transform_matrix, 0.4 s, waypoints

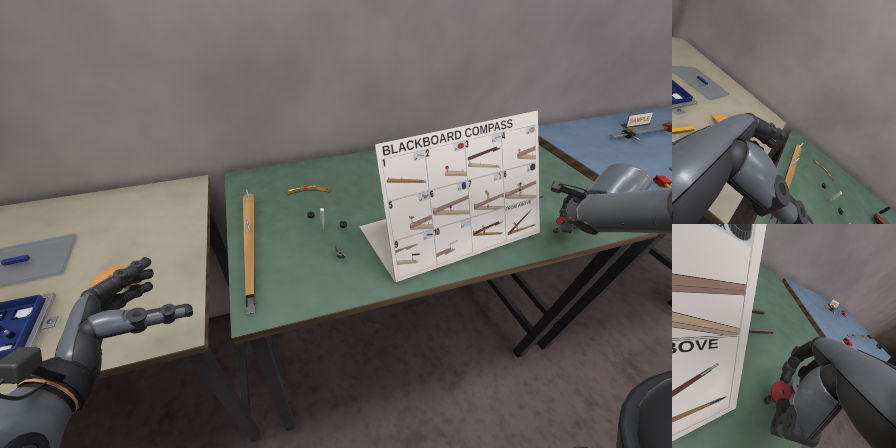R 530 -728 33, 3 -2 -100, 65 -76 4, 9, tips 17 28 108, 25 62 108, 6 44 68, -13 41 61. L 448 152 197, 53 -80 -29, -82 -57 7, 96, tips 17 13 122, 29 -106 123, 6 -107 125, -18 -107 121. Base. Head -15 44. Camera 130 -22 577, 70 -19 -69, -26 -96 0
right matrix: 0.757 0.653 0.028 0.530 0.654 -0.757 -0.022 -0.728 0.007 0.035 -0.999 0.033; gripper: 0.009; thumb: 0.017 0.028 0.108; index: 0.025 0.062 0.108; middle: 0.006 0.044 0.068; ring: -0.013 0.041 0.061
left matrix: 0.220 -0.819 0.529 0.448 -0.207 -0.569 -0.796 0.152 0.953 0.065 -0.295 0.197; gripper: 0.096; thumb: 0.017 0.013 0.122; index: 0.029 -0.106 0.123; middle: 0.006 -0.107 0.125; ring: -0.018 -0.107 0.121
base: 0.000 0.000 0.000
head: -0.267 0.763

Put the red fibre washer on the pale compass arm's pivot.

right matrix: 0.757 0.653 0.029 0.530 0.654 -0.756 -0.022 -0.728 0.008 0.036 -0.999 0.073; gripper: 0.006; thumb: 0.018 0.029 0.107; index: 0.025 0.060 0.108
left matrix: 0.220 -0.820 0.529 0.448 -0.207 -0.569 -0.796 0.152 0.953 0.066 -0.295 0.196
